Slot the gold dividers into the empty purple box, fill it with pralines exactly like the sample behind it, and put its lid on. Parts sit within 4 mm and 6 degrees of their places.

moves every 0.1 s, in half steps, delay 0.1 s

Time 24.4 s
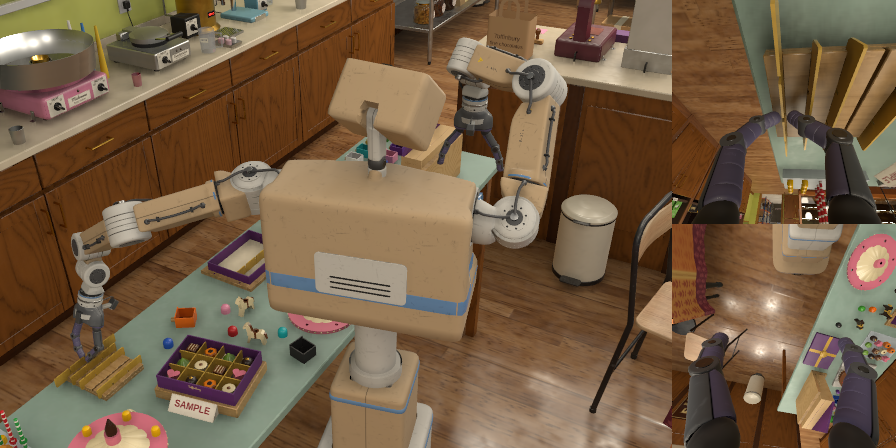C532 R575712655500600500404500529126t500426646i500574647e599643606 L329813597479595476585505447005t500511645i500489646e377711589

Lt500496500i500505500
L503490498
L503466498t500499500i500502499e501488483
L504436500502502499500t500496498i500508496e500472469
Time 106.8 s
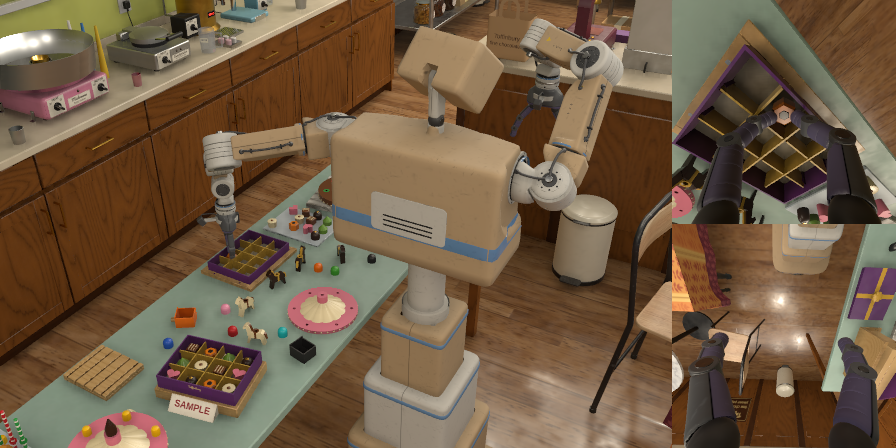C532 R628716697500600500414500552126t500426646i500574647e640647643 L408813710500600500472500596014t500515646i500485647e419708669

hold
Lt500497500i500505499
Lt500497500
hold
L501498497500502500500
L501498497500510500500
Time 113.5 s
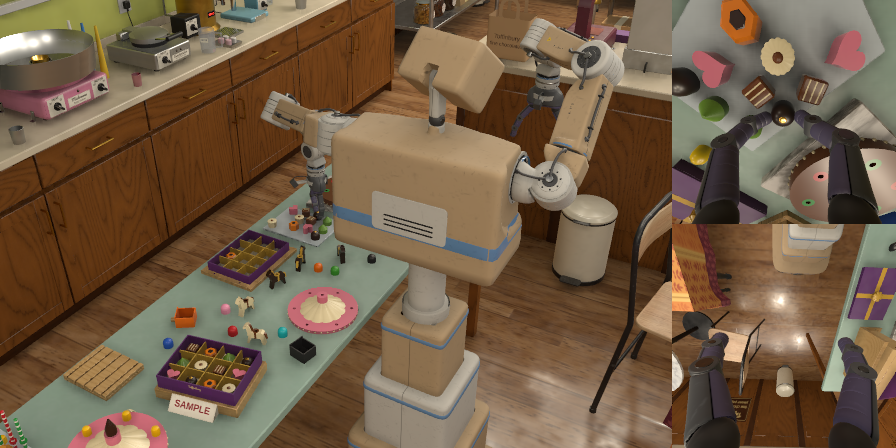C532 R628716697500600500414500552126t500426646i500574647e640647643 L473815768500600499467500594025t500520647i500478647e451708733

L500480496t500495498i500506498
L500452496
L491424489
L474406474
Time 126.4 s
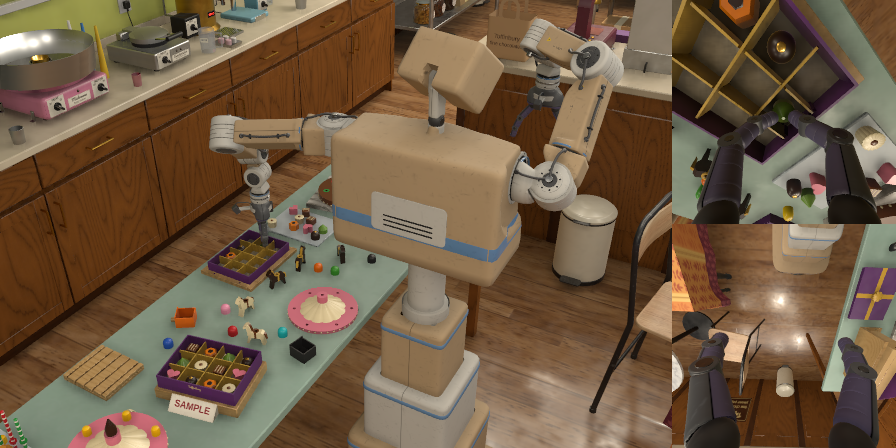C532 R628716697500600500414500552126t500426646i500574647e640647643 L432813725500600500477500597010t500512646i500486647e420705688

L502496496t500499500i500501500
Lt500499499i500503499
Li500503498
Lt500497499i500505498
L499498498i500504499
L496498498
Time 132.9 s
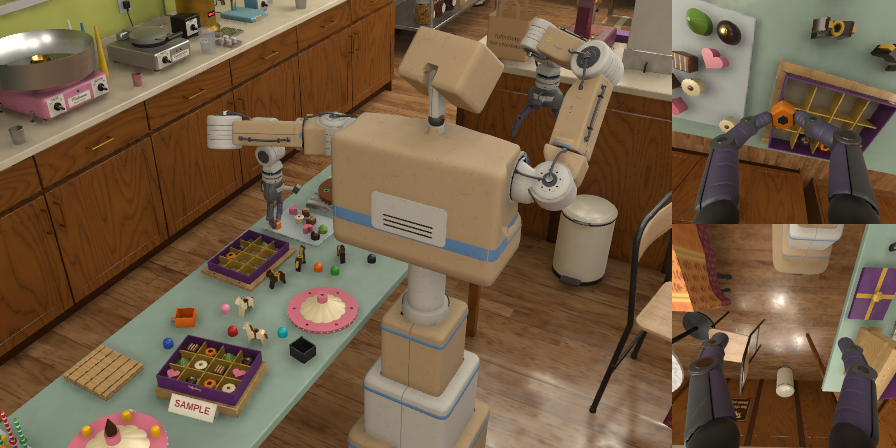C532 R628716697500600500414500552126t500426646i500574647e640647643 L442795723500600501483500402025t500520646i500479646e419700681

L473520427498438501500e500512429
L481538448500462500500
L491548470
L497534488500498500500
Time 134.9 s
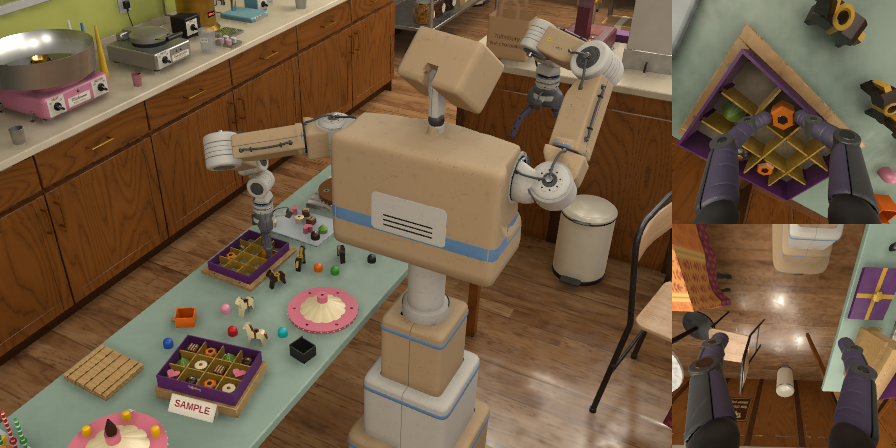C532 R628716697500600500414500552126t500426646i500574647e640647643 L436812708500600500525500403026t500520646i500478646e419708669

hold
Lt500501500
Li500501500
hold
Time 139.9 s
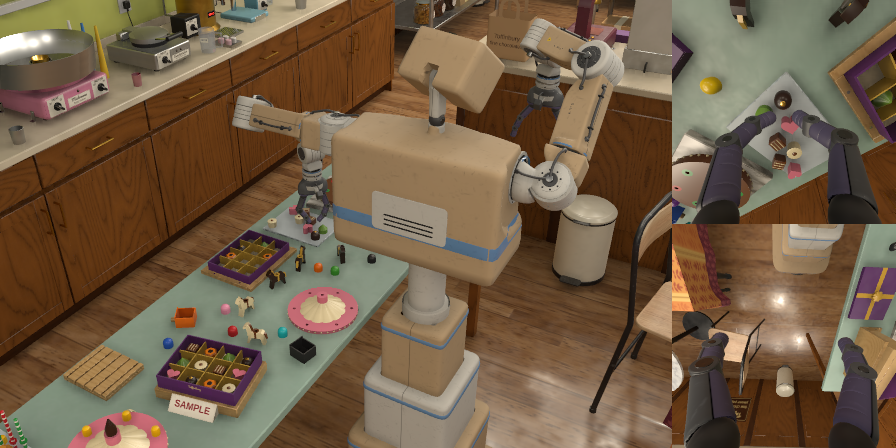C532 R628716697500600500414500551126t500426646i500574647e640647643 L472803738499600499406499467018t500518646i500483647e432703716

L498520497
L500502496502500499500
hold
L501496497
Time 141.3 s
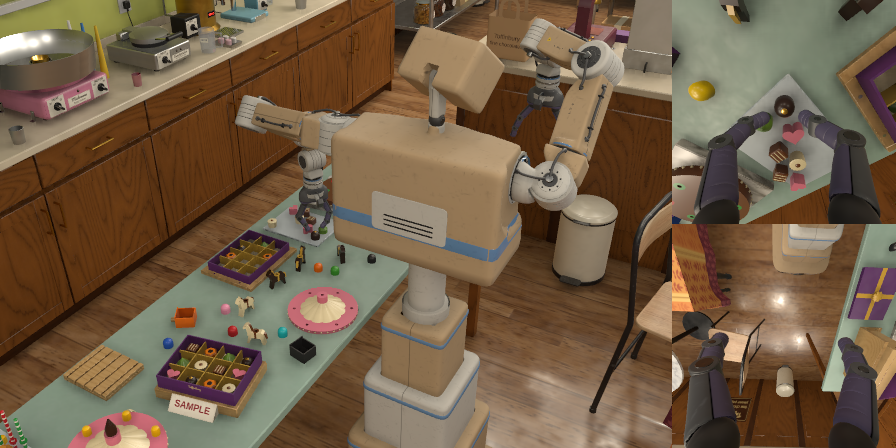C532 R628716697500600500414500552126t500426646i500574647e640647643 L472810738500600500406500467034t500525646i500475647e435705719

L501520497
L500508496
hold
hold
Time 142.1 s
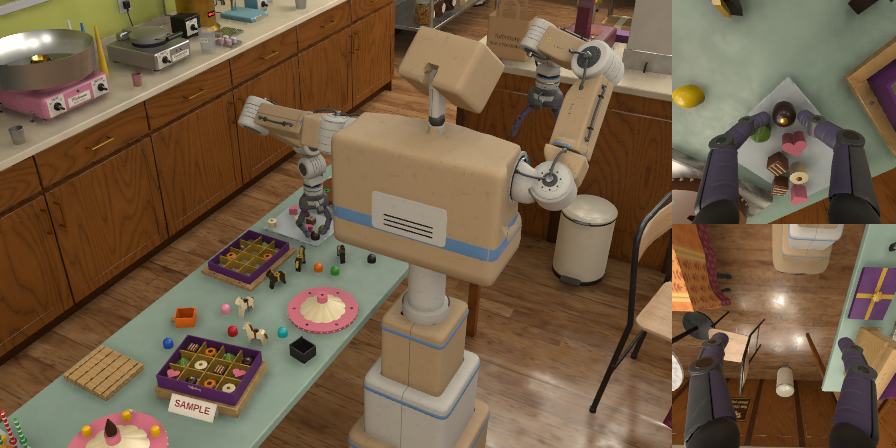C532 R628716697500600500414500552126t500426646i500574647e640647643 L472815738500600500406500467029t500523646i500477647e437706721

Lt500495500i500506500
Lt500498499i500504498
Lt500497499i500506498
L502482499t500495498i500507497
L501456497i500506499
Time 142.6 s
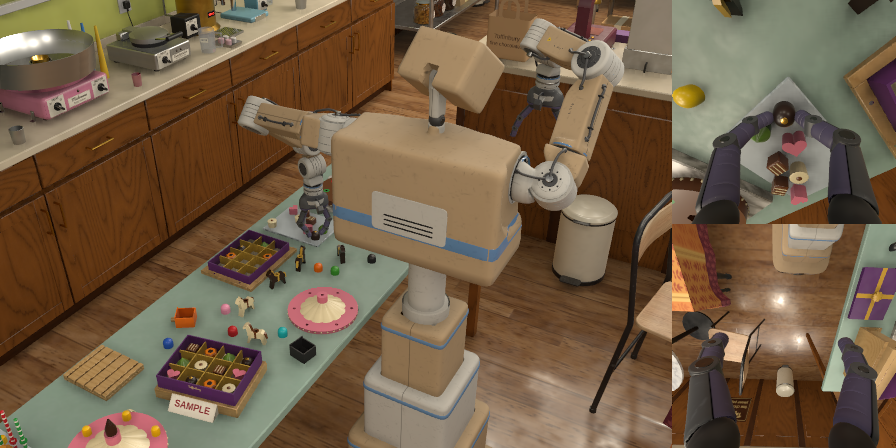C532 R628716697500600500414500552126t500426646i500574647e640647643 L472815738500600500406500467024t500521646i500481647e436706721

L493428493500496500500
L480408484500492500500
L457416473500476500500
L430450457500454500500e451492408
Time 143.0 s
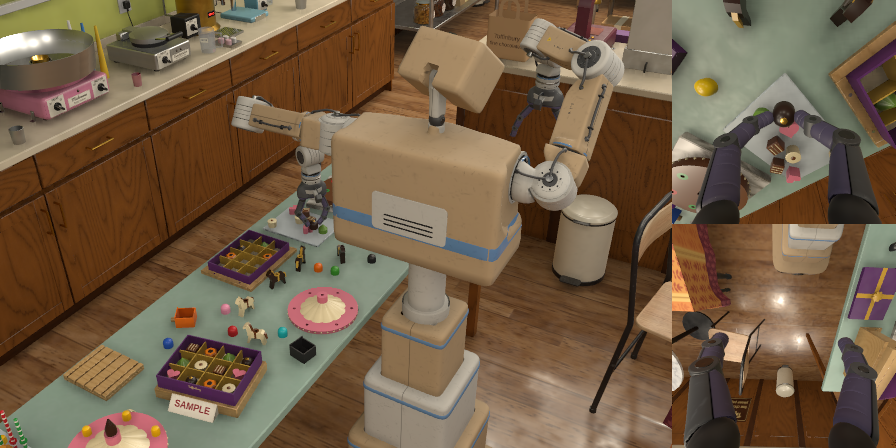C532 R628716697500600500414500551126t500426646i500574647e640647643 L470802737500600500407500464023t500520646i500481647e431702714

L412480444500438500500e455500396
L410494434498432501500e459500391
L417496432498432501500e471494395
L418498424500430500500e480494387
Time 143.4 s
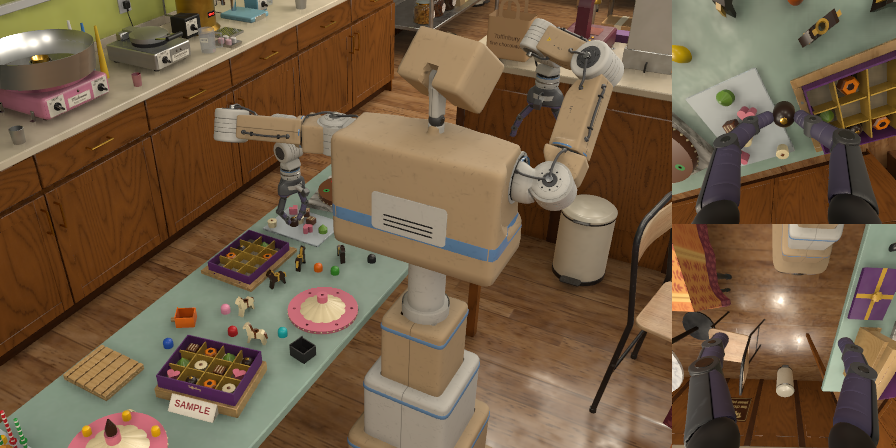C532 R628716696500600500414500552126t500426646i500574647e640647643 L454796727500600500427500432023t500520646i500481647e421701693

L425498422500432500500e489496386
L429498415500434500500
L436496410498434501500t500496499i500507498
L442498409499434503500e513464409
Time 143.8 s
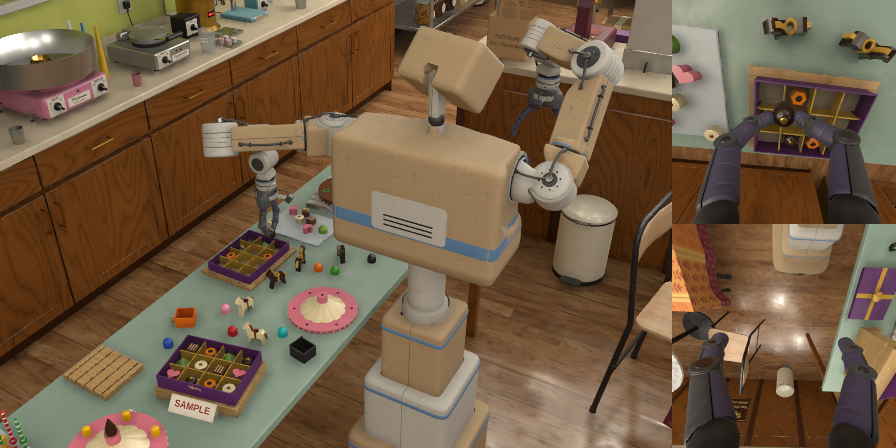C532 R628716697500600500414500552126t500426646i500574647e640647643 L437796711501600500468500405022t500520646i500481647e418700668

L448504407499434503500e517450430
L453516407500438500500e518446443
L464530425500454500500e511466469
L478542455e500494500
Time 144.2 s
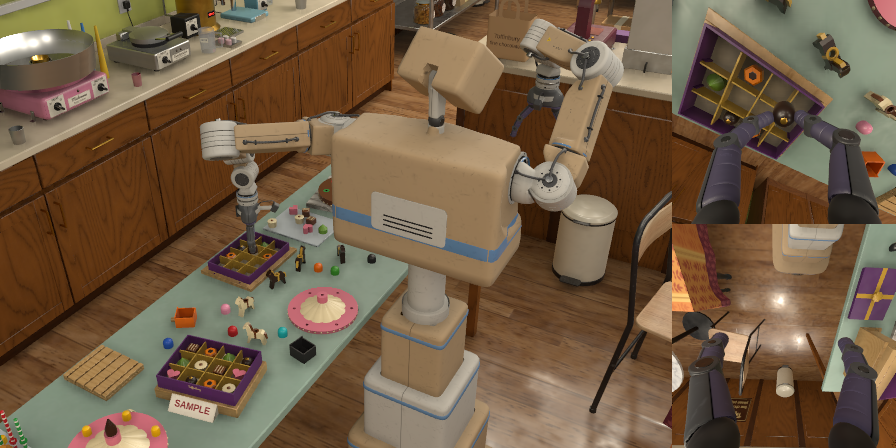C532 R628716696500600500414500552126t500426646i500574647e640647643 L426798692500600500515500401022t500520646i500481647e421691652

L492540479501494502500e495510515
L498520494
L501502497
hold
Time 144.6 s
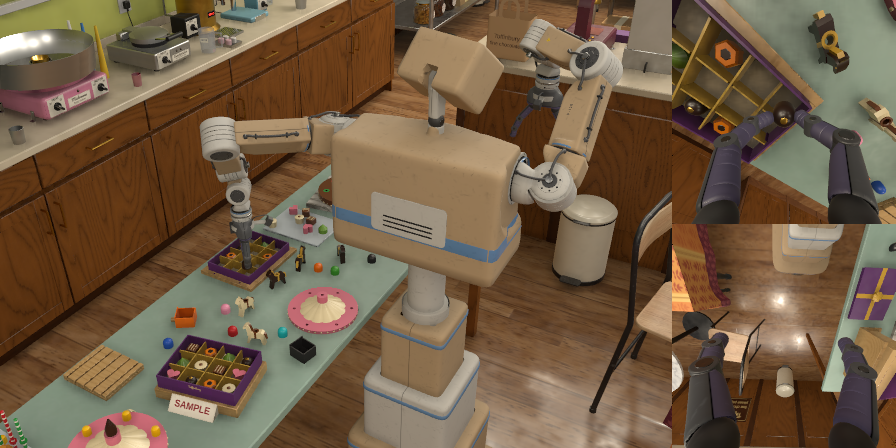C532 R628716697500600500414500551126t500426646i500574647e639648643 L423805687500600500524500403022t500520646i500481647e421691653

hold
L501512497e495504518
L501528497e491510527
L501534497
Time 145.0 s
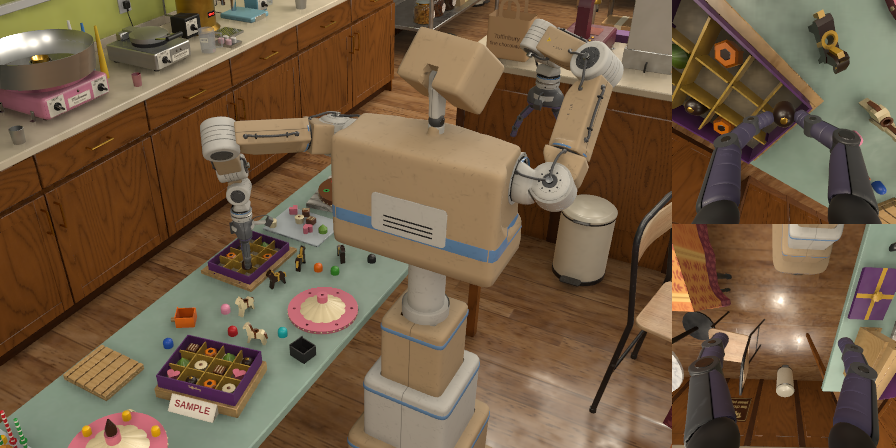C532 R628716696500600500414500552126t500426646i500574647e639647643 L423806687500600500524500403022t500520646i500481647e421691654

L501528497
L501514497
hold
hold
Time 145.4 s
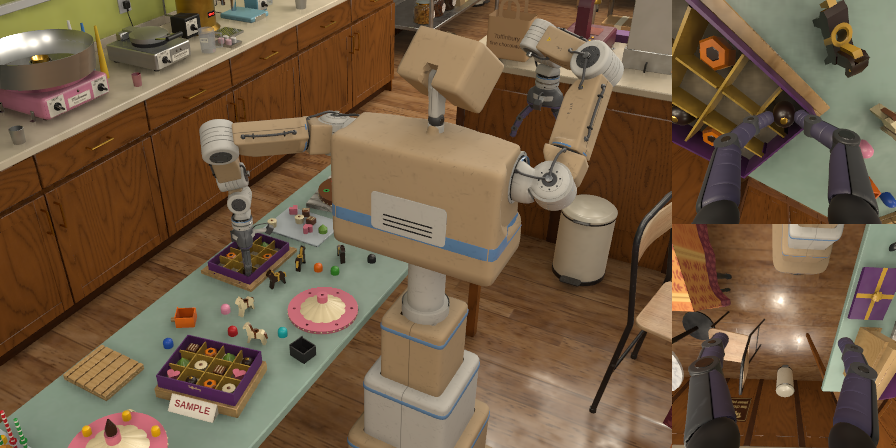C532 R628716697500600500414500552126t500426646i500574647e640647643 L423812687500600500524500403022t500520646i500481647e420695657

hold
L501498497t500497499i500505498
Lt500499500i500502500
Lt500501500i500499500
Lt500503500i500497500
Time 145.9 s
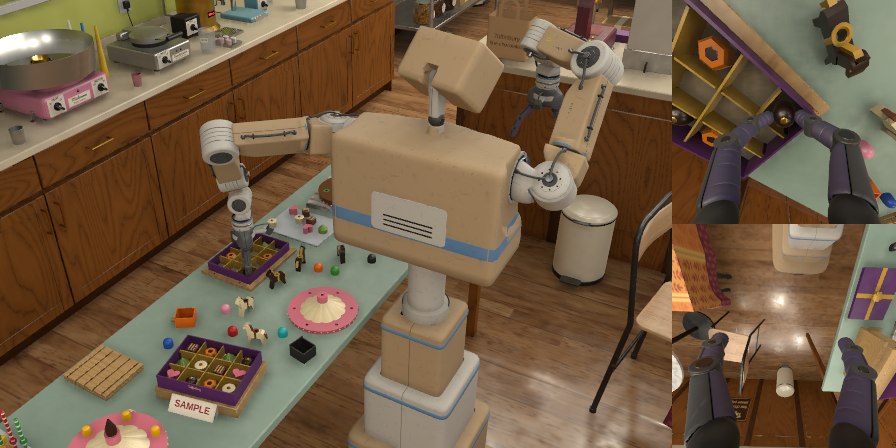C532 R628716697500600500414500552126t500426646i500574647e640647643 L423812687500600500524500403023t500520646i500480647e420695657

Lt500503500i500497500
hold
Lt500502500
Lt500502500
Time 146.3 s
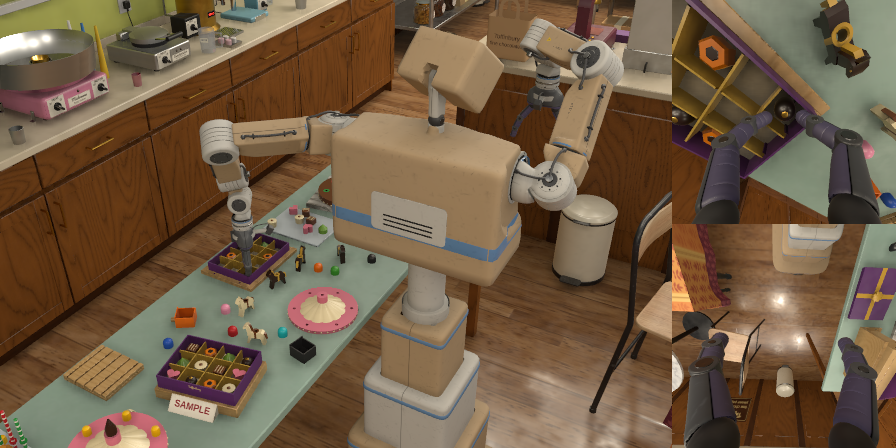C532 R628716697500600500414500552126t500426646i500574647e640647643 L423812687500600500524500403028t500522646i500478647e420695657

hold
Lt500502500i500498500
hold
Lt500503500
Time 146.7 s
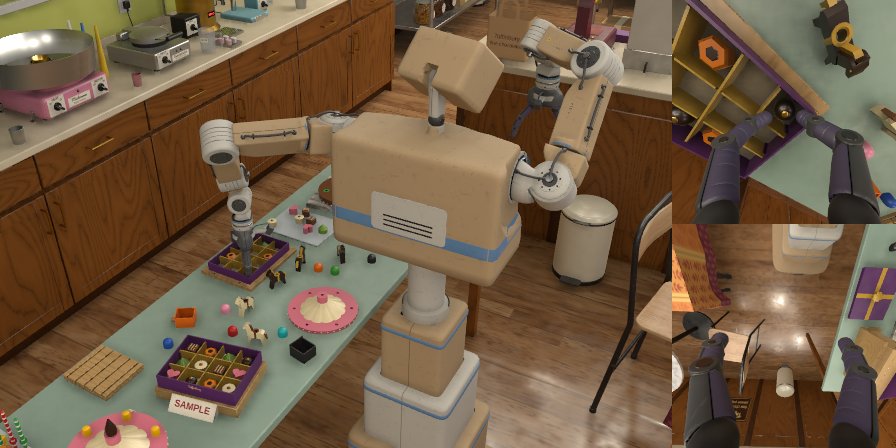C532 R628716697500600500414500552126t500426646i500574647e640647643 L423812687500600500524500403028t500523646i500478647e420695657

hold
L501492497t500507501i500493500
L501466497t500507501
L505436504500502500500t500508501i500492500e505440511
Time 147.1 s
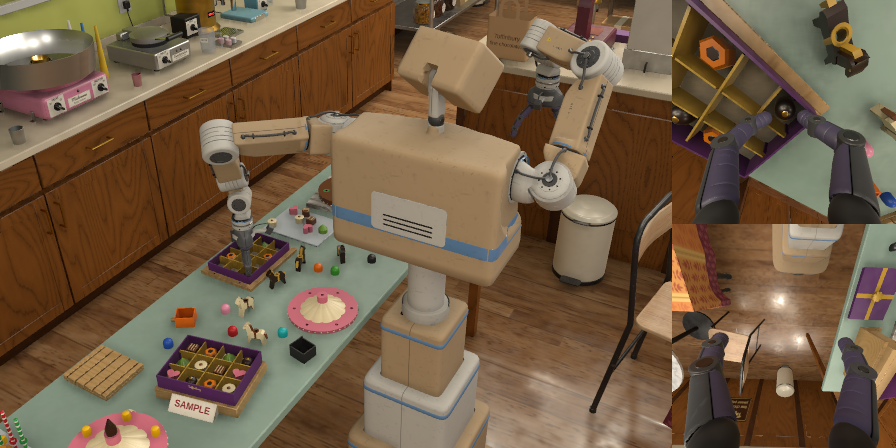C532 R628716697500600500414500552126t500426646i500574647e640647643 L423812687500600500524500403029t500524645i500478647e420695657

L525424532500506500500t500503500i500497499e503430538
L549432566501510497500t500498500i500501500
L569458594499516498500
L577484603500520500500t500497500i500502500
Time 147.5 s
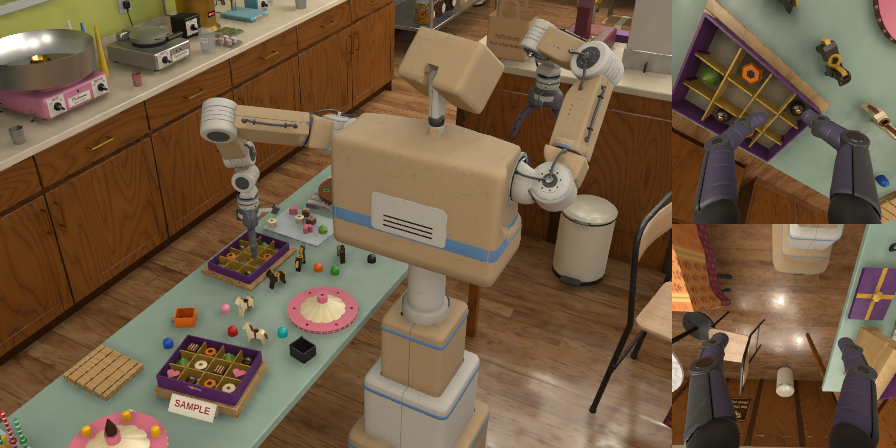C532 R628716696500600500414500552126t500426646i500574647e640647643 L429798696500600500519500402040t500529646i500472647e421683663

L583496608500522500500
L587496603502522499500e504546611
L593496602502522499500
L596496598503522501500
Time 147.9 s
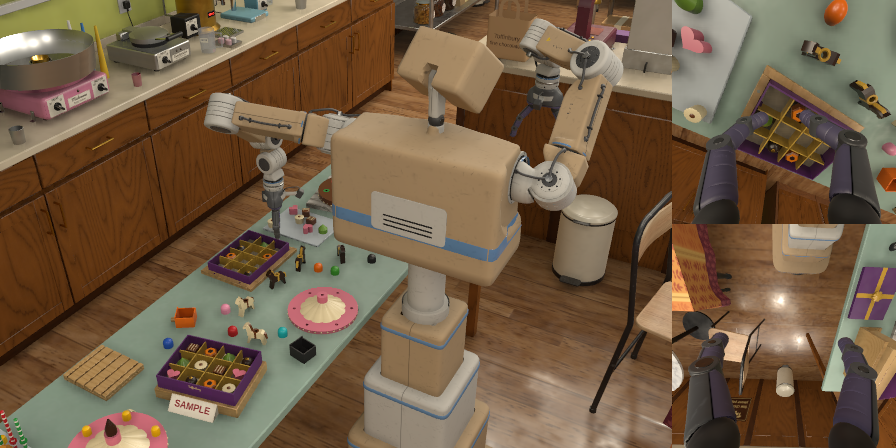C532 R628716697500600500414500552126t500426646i500574647e640647643 L447797718500600500503500400037t500527646i500474646e420688685

L597498593500522500500
L599500593500522500500
L597510585500520500500
L590526575501518502500
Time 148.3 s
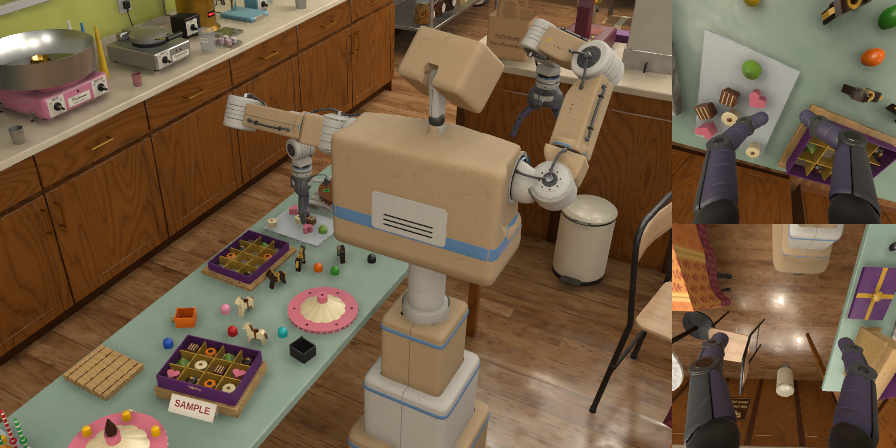C532 R628716697500600500414500552126t500426646i500574647e640647643 L467798738500600499488499401037t500527646i500474646e428699709

L561542547503510501500
L533552522
L507534503
L501512497
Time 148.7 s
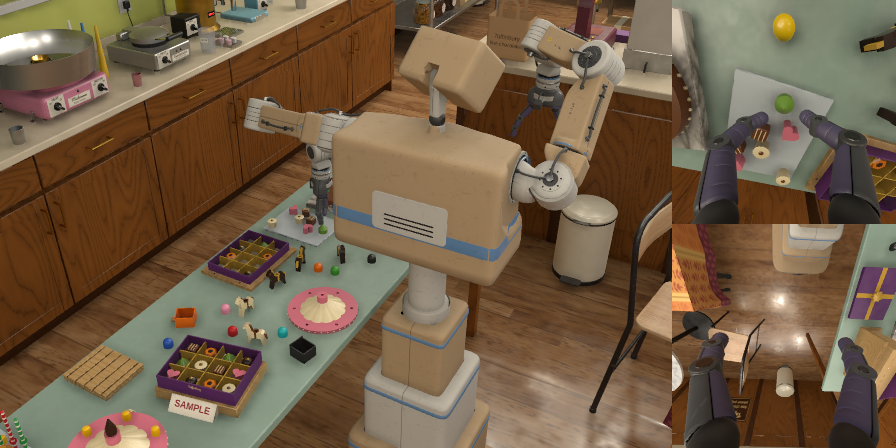C532 R628716697500600500414500551126t500426646i500574647e640647643 L478807747500600500482499402036t500527646i500474646e439707723

hold
L500496496500500500500
hold
hold
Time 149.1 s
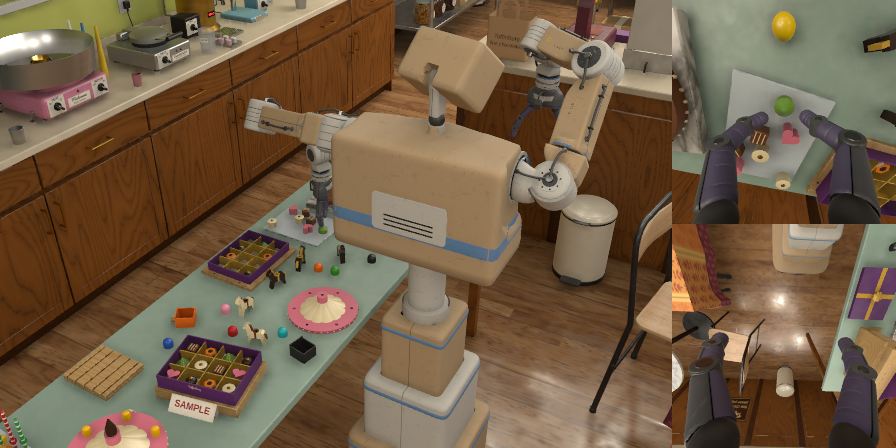C532 R628716697500600500414500552126t500426646i500574647e640647643 L478808747500600500482500402036t500527646i500474646e439708723

L499516498
L497534499
L499538498
L501532497
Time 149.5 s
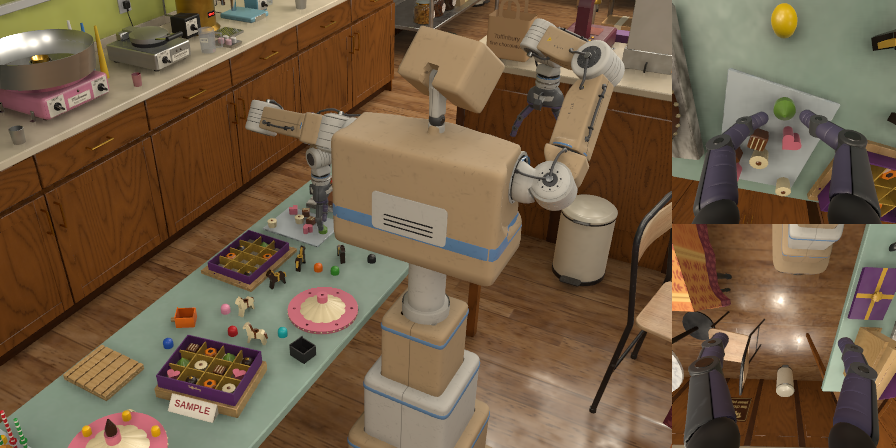C532 R628716697500600500414500552126t500426646i500574647e640647643 L477811747500600500482500402036t500527646i500474646e440710724

L500516496
hold
hold
hold
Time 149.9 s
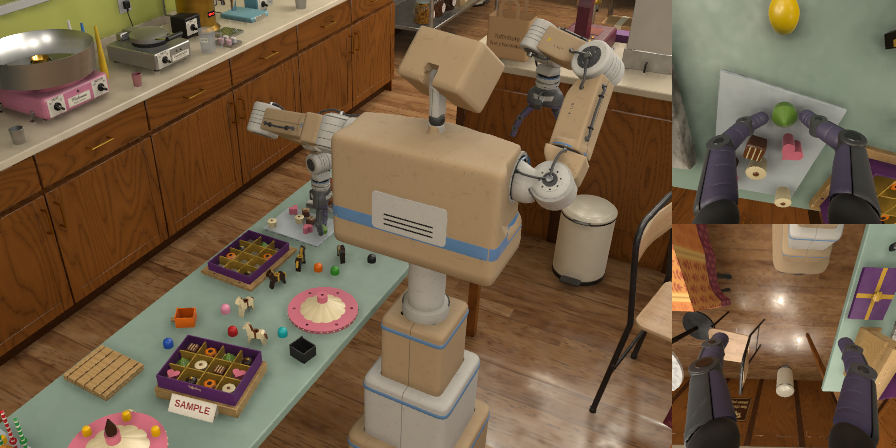C532 R628716697500600500414500552126t500426646i500574647e640647643 L477816747500600500482500402036t500527646i500474646e441712725

Lt500495500i500505500
hold
Lt500495500
Lt500495500i500505500
Lt500499500i500501500
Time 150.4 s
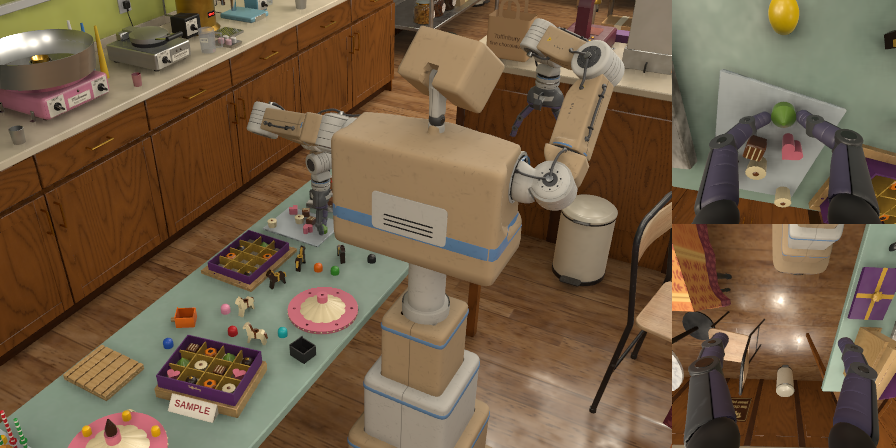C532 R628716697500600500414500552126t500426646i500574647e640647643 L477816747500600500482500402028t500522646i500477647e441712725

Lt500497499i500505499
L502482499i500505498
L502456499t500495498i500507498
L495428492t500496499
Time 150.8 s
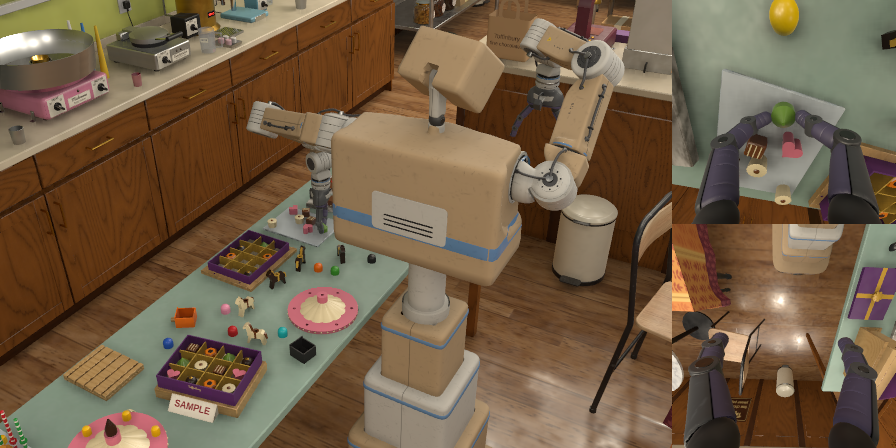C532 R628716697500600500414500552126t500426646i500574647e640647643 L477814747500600500482500402026t500521646i500479646e441711724

L481406481500498500500i500505499
L456416464500492500500
L426450440500484500500
L408482423500478500500e443456413
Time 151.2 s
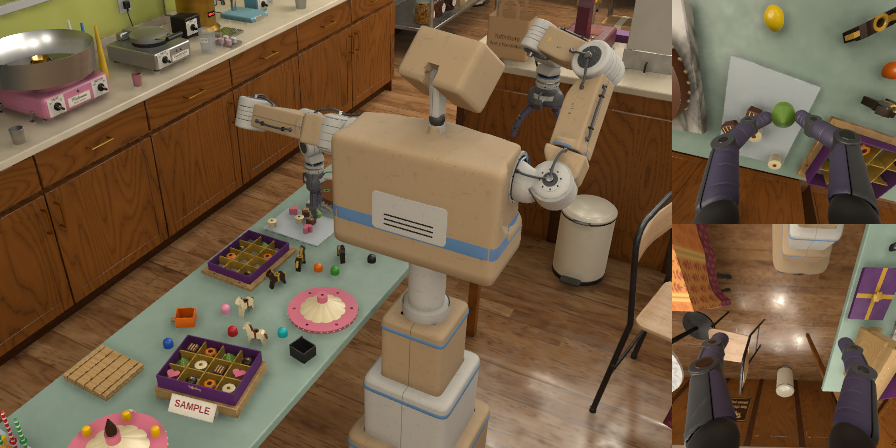C532 R628716697500600500414500551126t500426646i500574647e640647643 L471798742500600500485500401025t500520646i500479647e434703718

L406494415498476501500e450460406
L411496412500476500500e458458401
L413496408500476500500e468456397
L417496403499476498500e479454400
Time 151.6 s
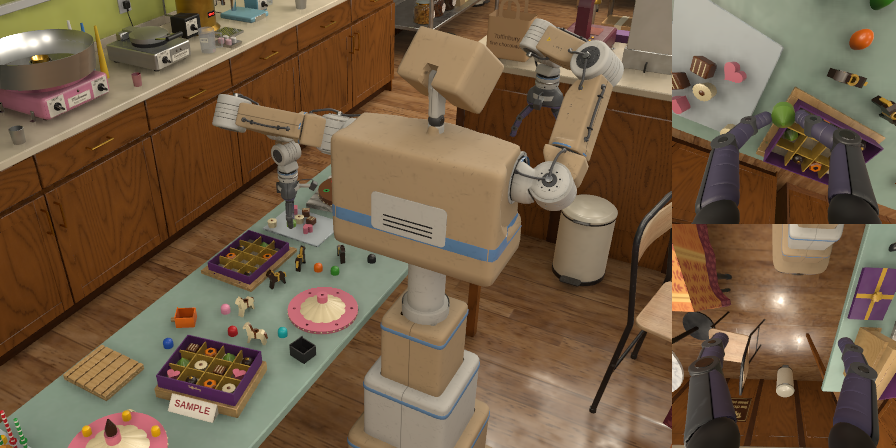C532 R628716697500600500414500552126t500426646i500574647e640647643 L452797725500600501502501400025t500520646i500479647e423694698

L421498401497476499500e487460402
L426504402500478500500e495468406
L432516404500480500500e499484413
L449530423500484500500
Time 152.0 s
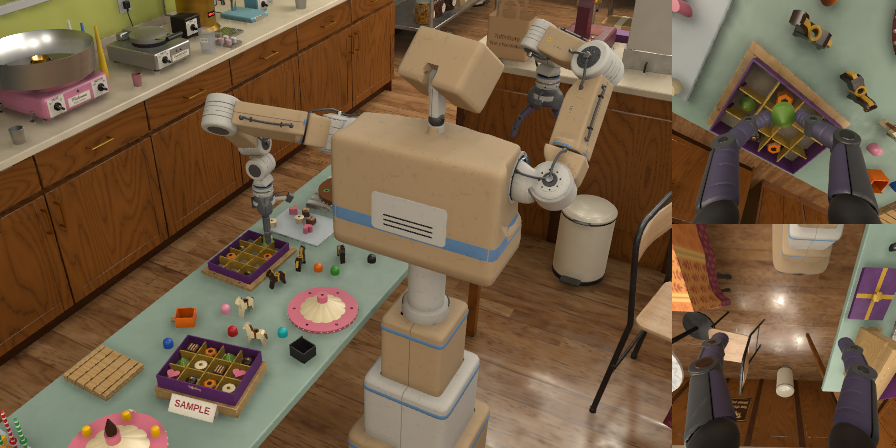C532 R628716697500600500414500552126t500426646i500574647e640647643 L435798705500600500519500402025t500520646i500479647e420686677

L472542456
L488540481
hold
L501502497
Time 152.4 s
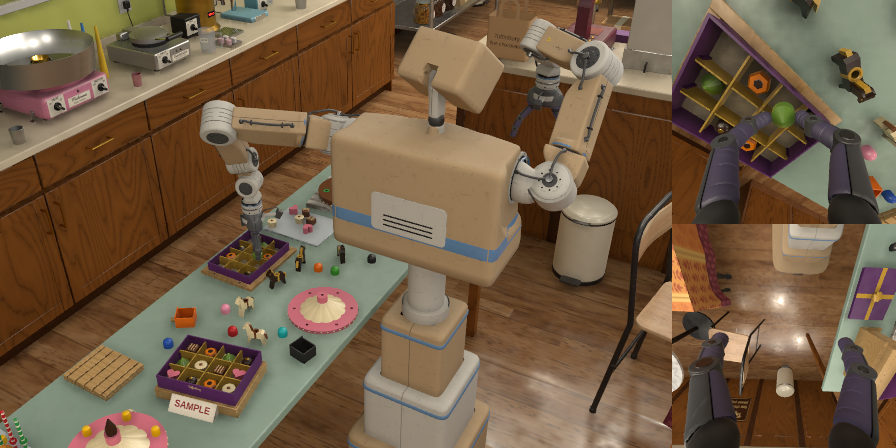C532 R628716697500600500414500552126t500426646i500574647e640647643 L430806697501600500524500403025t500520646i500479647e419688670

hold
hold
hold
L498510497
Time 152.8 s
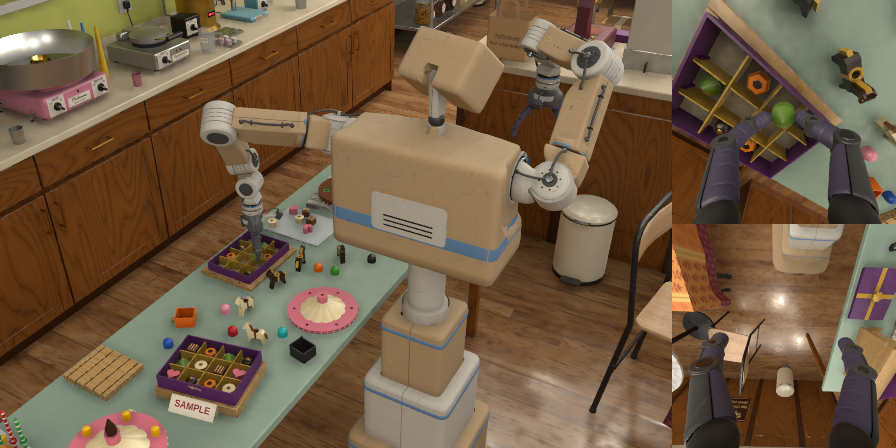C532 R628716696500600500414500552126t500426646i500574647e640647643 L430806697500600500524500403025t500520646i500479647e419689670

L497520495
L498524497
L501522497
hold
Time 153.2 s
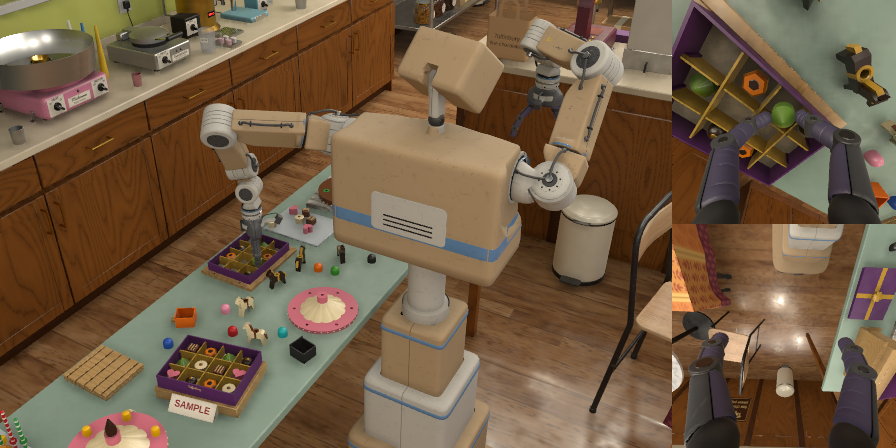C532 R628716697500600500414500552126t500426646i500574647e640647643 L429811697500600500524499403025t500520646i500479647e419691671

L501502497
hold
hold
hold
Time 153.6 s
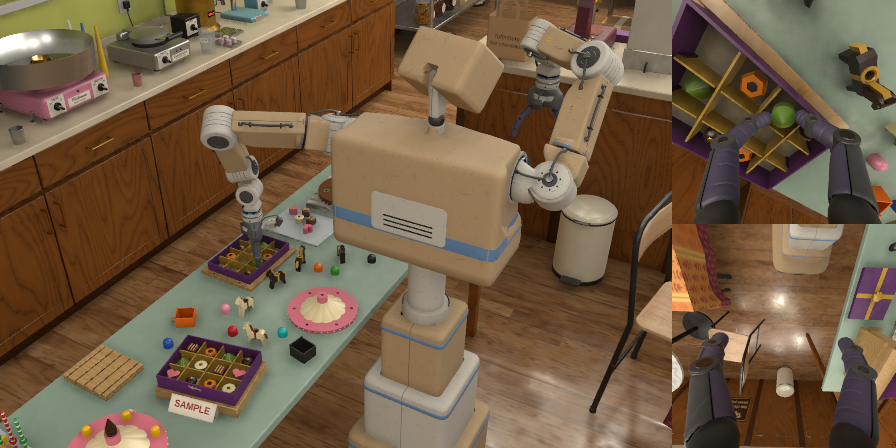C532 R628716697500600500414500552126t500426646i500574647e640647643 L429812697500600500524500403025t500520646i500479647e418693672

Lt500498499i500504499
Lt500499500i500501500
Lt500502500i500498500
Lt500503500i500497500
hold
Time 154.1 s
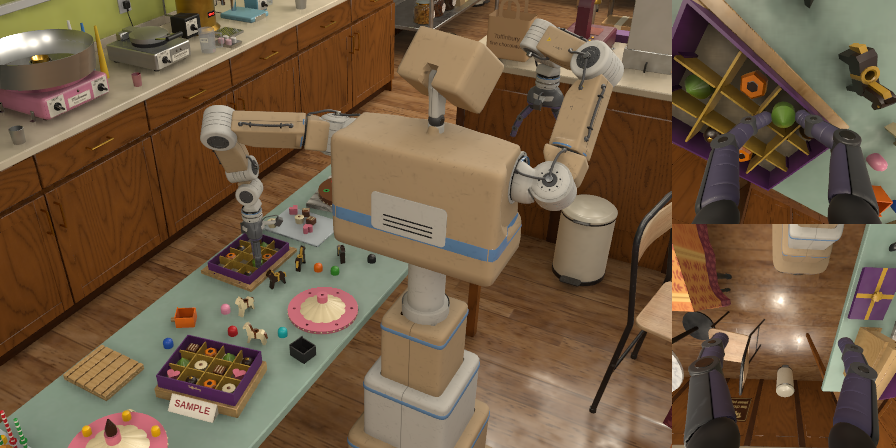C532 R628716697500600500414500552126t500426646i500574647e640647643 L429812697500600500524500403027t500521646i500478647e418693672

hold
hold
Li500498500
Li500497500
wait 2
L501500497t500495500i500503501
L501502497
